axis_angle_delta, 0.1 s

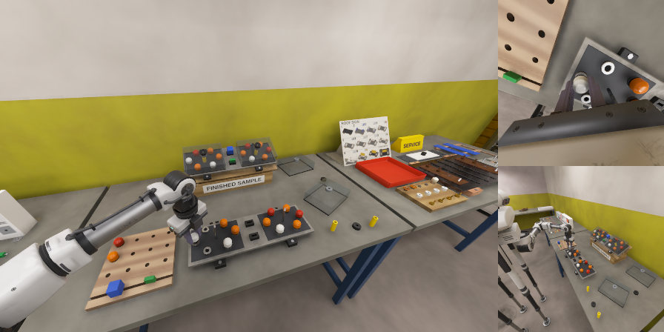R 646 51 76, 1 1 -100, 64 -76 0, 26. Base. Camera 256 -26 578, 81 -25 -53, -29 -96 0

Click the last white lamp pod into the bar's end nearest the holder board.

position: 0.0 0.0 -1.1; rotation: -0.14 -0.98 -0.14 0.1; gripper: 1.6
base: 0.0 0.0 0.0
